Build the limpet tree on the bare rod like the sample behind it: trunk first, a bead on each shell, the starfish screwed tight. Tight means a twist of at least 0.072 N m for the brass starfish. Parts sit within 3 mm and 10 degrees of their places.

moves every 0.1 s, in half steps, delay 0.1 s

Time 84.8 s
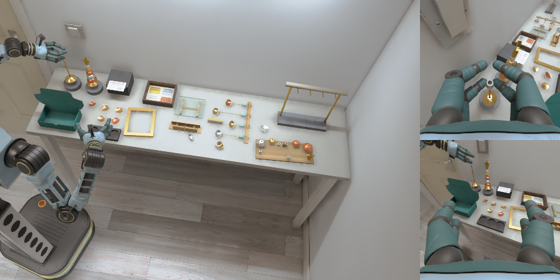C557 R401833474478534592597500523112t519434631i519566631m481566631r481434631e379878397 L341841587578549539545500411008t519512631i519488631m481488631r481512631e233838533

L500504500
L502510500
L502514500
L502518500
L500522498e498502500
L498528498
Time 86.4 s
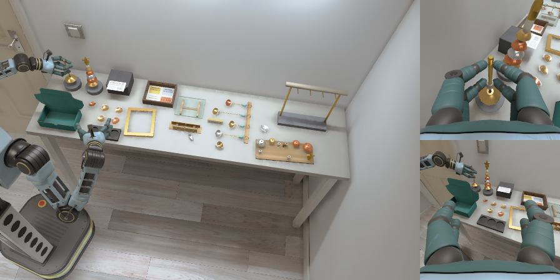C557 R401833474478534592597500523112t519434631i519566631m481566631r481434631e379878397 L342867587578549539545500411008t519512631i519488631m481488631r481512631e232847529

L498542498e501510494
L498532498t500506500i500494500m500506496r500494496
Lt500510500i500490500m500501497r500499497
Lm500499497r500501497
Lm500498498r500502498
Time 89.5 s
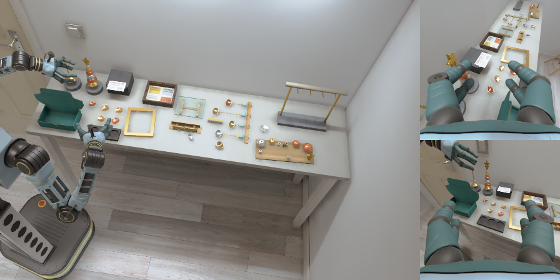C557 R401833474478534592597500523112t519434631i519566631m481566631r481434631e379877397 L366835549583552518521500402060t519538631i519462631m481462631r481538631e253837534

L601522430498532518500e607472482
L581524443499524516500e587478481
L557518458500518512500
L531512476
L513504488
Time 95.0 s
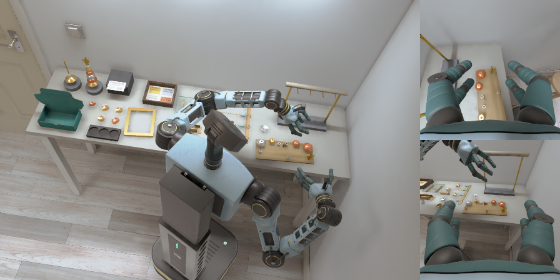C557 R637833424501534594600500499112t519434631i519566631m481566631r481434631e597878355 L637840488576562482477500403060t519538631i519462631m481462631r481538631e523832511

B515475496
B512479496
B509484497
B507488498
B504494499
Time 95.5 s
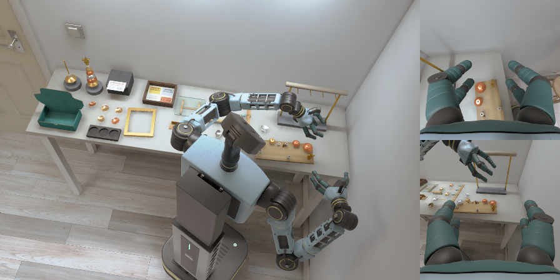C557 R649833421502534594600500498112t519434631i519566631m481566631r481434631e608878353 L650840486576562482476500403060t519538631i519462631m481462631r481538631e537832510

hold
hold
hold
hold
hold
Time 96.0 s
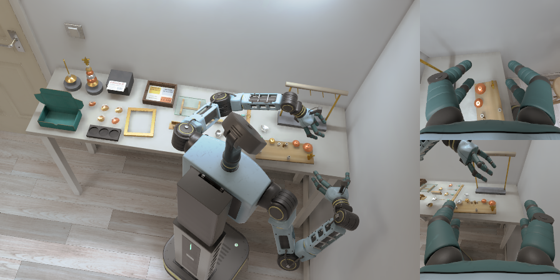C557 R649833422502534594600500498112t519434631i519566631m481566631r481434631e609878353 L649839486576562481476500403060t519538631i519462631m481462631r481538631e537832510

L502514502
L500530508
L503560515
L508586520
L511610525
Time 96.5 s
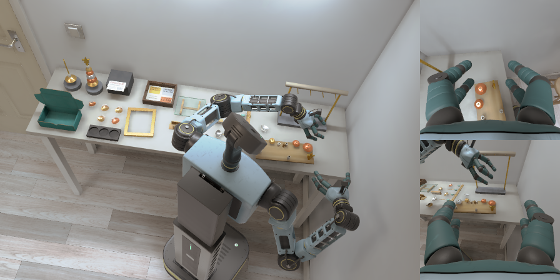C557 R650833422502534594600500498112t519434631i519566631m481566631r481434631e609878353 L651845487576562481476500403060t519538631i519462631m481462631r481538631e537834509

L513624527
L513630527500502500500
L513630527e500544478
L513620527
L511606525
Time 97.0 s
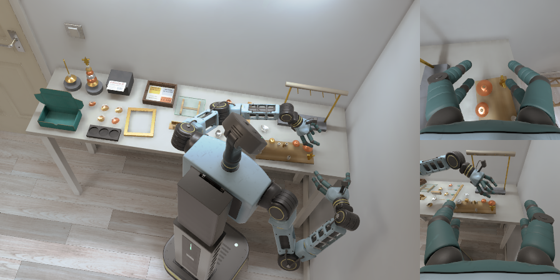C557 R650833422502534594600500498112t519434631i519566631m481566631r481434631e609877353 L654872493576562480475500403060t519538631i519462631m481462631r481538631e536846505

L508586520
L506564513
L500538508
hold
L498506502
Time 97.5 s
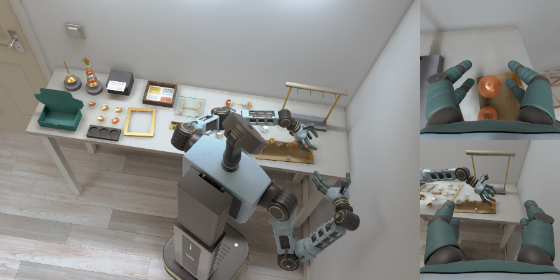C557 R650833422502534594600500498112t519434631i519566631m481566631r481434631e609877353 L656884495576562480475500403060t519538631i519462631m481462631r481538631e537849502

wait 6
L496496499
hold
hold
hold
L496510499
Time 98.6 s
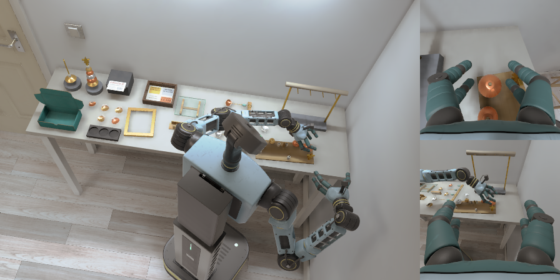C557 R650833422502534594600500498112t519434631i519566631m481566631r481434631e609877353 L656884496576562481475500403060t519538631i519462631m481462631r481538631e537850502

L496520499
L496530499
L496530499
L496530497
L496526499
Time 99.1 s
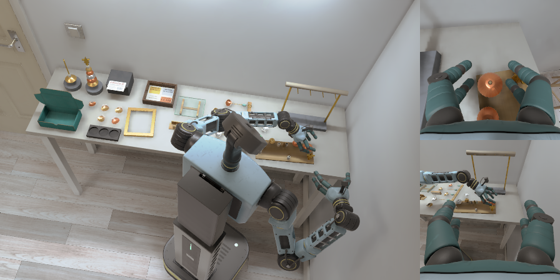C557 R650833422502534594600500498112t519434631i519566631m481566631r481434631e609877353 L656889496576562480475500403060t519538631i519462631m481462631r481538631e537852500

L498518500
hold
hold
Lt500495500i500505500m500505500r500495500
hold
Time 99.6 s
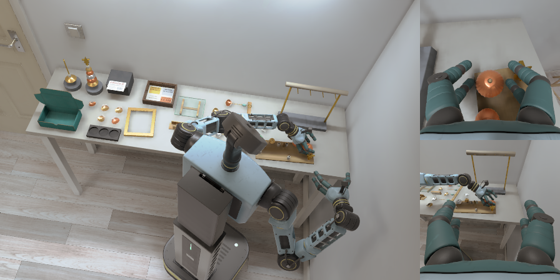C557 R650833422502534594600500498112t519434631i519566631m481566631r481434631e609877353 L656892496576562480475500403060t519538631i519462631m481462631r481538631e538852499

Lt500495500i500505500m500505500r500495500
Lt500499500i500501500m500501500r500499500
Lt500496499i500506499m500506499r500494499
L496498499t500492499i500512498m500512498r500488498
Lt500489498i500518497m500518497r500482497
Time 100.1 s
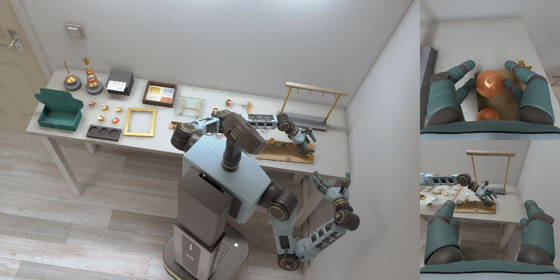C557 R650833422502534594600500498112t519434631i519566631m481566631r481434631e609877353 L656892496576562481475500403043t519529631i519471631m481468631r481532631e538852499

Lt500501501i500499501m500501501r500499501
Lt500505501
Lm500501500r500499500
Li500495500m500502500
Lr500497500
